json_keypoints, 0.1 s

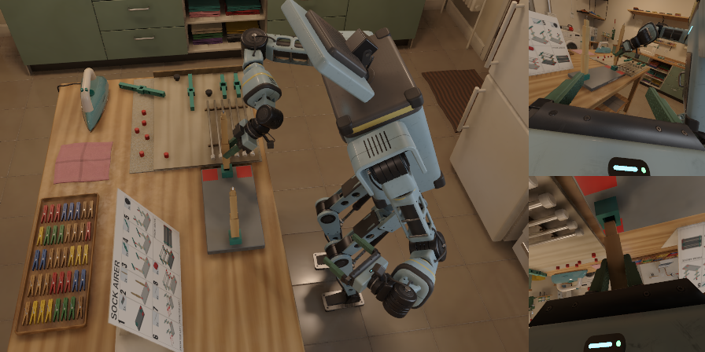R 510 -48 135, 71 1 -70, -2 100 0, 26. L 214 422 185, 56 -83 -1, -83 -56 0, 110. Base. Camera 551 1146 1384, -10 -65 -76, -99 13 2
{"right": {"points": [424.4, -49.4, 219.1, 510.1, -70.9, 134.7, 509.3, -25.3, 134.6]}, "left": {"points": [147.4, 521.6, 186.2, 160.6, 385.8, 185.3, 268.4, 458.4, 185.6]}, "base": [0.0, 0.0, 0.000]}

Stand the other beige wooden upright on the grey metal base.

{"right": {"points": [424.4, -49.4, 216.0, 509.9, -58.1, 131.6, 509.5, -38.1, 131.6]}, "base": [0.1, 0.1, 0.000]}
